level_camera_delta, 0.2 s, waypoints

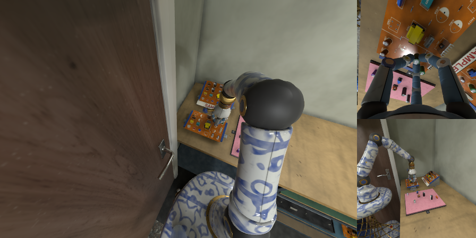R 227 608 419, 0 100 -1, 43 1 90, 11, tips 0 -13 146, 12 7 146, -12 6 147. Base. Camera 678, 0 81 59, 100 0 0

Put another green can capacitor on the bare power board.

R502507500500500500489t500508496i491496495m510495494 B500500500
